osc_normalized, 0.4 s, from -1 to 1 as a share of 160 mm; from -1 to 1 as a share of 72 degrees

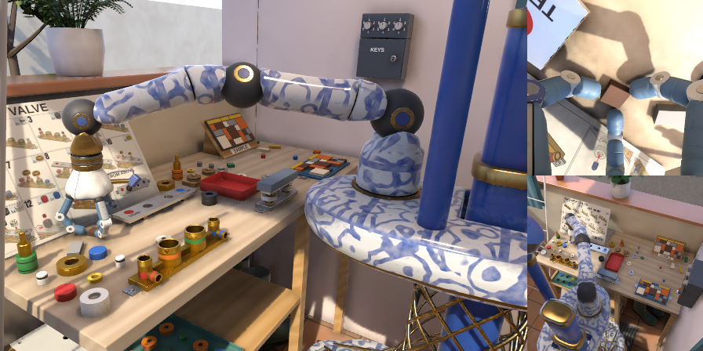R 579 398 785, 2 1 -100, -29 96 0, 32, tips 0 -24 133, 21 12 133, -21 12 133. Base. Camera -123 893 1193, 47 -82 -32, -86 -50 3

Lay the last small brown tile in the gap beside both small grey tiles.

[0.000, 0.000, -0.004, 0.000, 0.000, 0.000, 0.67, 0.000, 0.032, 0.000, -0.032, -0.019, 0.000, 0.027, -0.016, 0.001, 0.000, 0.000, 0.000]
